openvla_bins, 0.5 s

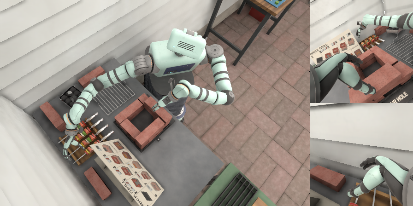R -436 281 1124, 41 78 46, -73 59 -34, 72, tips 13 -3 104, 20 81 105, 6 82 105. L 24 8 1183, -26 19 95, 72 -61 32, 73, tips 12 3 104, 20 -82 106, 5 -82 106. Base. Camera 1295, 6 -42 -91

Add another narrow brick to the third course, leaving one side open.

129 159 158 127 135 131 231 128 128 128 128 128 128 128 128 128 128 128 128 128 128 128 231 128 128 128 128 128 128 128 128 128 128 128 128
